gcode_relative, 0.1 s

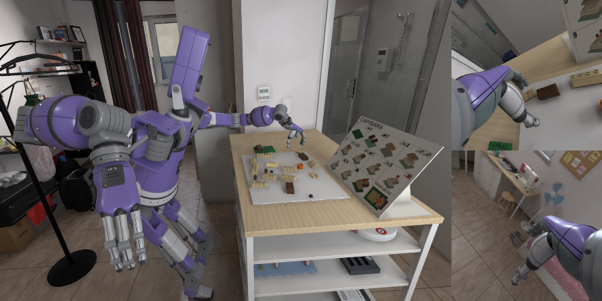R 209 -572 266, 0 -1 -100, 54 -84 1, 96, tips 15 -12 123, 21 106 124, 4 106 125, -13 107 122. L 592 382 86, -1 1 -100, -84 -55 0, 78, tips 15 0 124, 24 -93 125, 6 -93 126, -10 -40 66. Base. Camera 448 -852 553, -20 91 -38, 98 19 -6

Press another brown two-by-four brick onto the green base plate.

T2 G91 G1 X11.0 Y-6.0 Z-2.9 A0.0 B0.0 C-3.6 S78.6
